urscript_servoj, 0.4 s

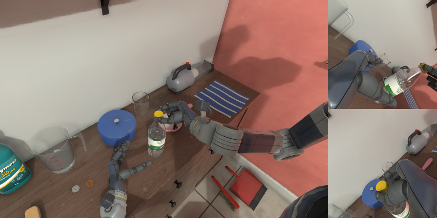R joints 10 16 -68 107 -47 -78 135, 493 24 233, 74 53 -43, 58 -81 0, 11, tips 15 29 124, 15 66 125, 6 45 63, -10 43 56, -22 42 51. L joints 89 11 -80 73 109 -63 -17, 479 128 130, 7 -100 0, -100 -7 0, 93, tips 15 8 124, 21 -99 126, 4 -102 125, -12 -103 122, -28 -101 104. Torso joints 649. Camera 192 341 696, 47 -53 -70, -70 -71 7
servoj([0.1753, 0.2776, -1.1860, 1.8631, -0.8163, -1.3614, 2.3619]) # right
rq_move(225) # right
set_thumb([0.015, 0.029, 0.124]) # right
set_index([0.015, 0.066, 0.125]) # right
set_middle([0.006, 0.045, 0.063]) # right
set_ring([-0.010, 0.043, 0.056]) # right
set_little([-0.022, 0.042, 0.051]) # right
servoj([1.5583, 0.1964, -1.3934, 1.2722, 1.9081, -1.0931, -0.2924]) # left
rq_move(7) # left
set_thumb([0.015, 0.008, 0.124]) # left
set_index([0.021, -0.099, 0.126]) # left
set_middle([0.004, -0.102, 0.125]) # left
set_ring([-0.012, -0.103, 0.122]) # left
set_little([-0.028, -0.101, 0.104]) # left
set_torso([0.649])

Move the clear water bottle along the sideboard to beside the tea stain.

servoj([0.0905, 0.2946, -1.1972, 1.8079, -0.8496, -1.4148, 2.4453]) # right
rq_move(255) # right
set_thumb([0.020, 0.061, 0.111]) # right
set_index([0.021, 0.035, 0.111]) # right
set_little([-0.022, 0.041, 0.051]) # right
servoj([1.5619, 0.1951, -1.3951, 1.2746, 1.9055, -1.0941, -0.2903]) # left
set_index([0.021, -0.101, 0.126]) # left
set_ring([-0.013, -0.102, 0.122]) # left
